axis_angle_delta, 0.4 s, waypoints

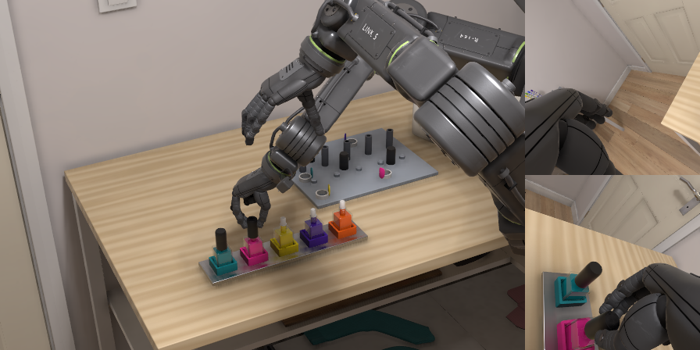R 585 5 92, -1 0 -100, 100 5 -1, 13, tips 11 25 104, 20 50 105, 5 51 105, -8 36 47, -18 35 42. L 433 217 412, 0 0 -100, -93 -38 0, 81, tips 13 10 103, 18 -89 104, 3 -90 105, -11 -90 102, -24 -88 86. Base. Camera 34 1256 993, 33 -80 -51, -93 -36 -4

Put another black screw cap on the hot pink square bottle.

right position: 0.0 -0.1 -0.2; rotation: -0.01 -0.01 -1.00 55.6; gripper: 0.0; thumb: 0.2 0.9 -0.2; index: -0.1 -0.4 -0.2; middle: 0.0 -0.5 -0.2; ring: 0.0 -0.1 0.1; little: 0.1 -0.1 0.2
left position: 0.0 0.0 0.0; rotation: -0.32 -0.29 -0.90 0.8
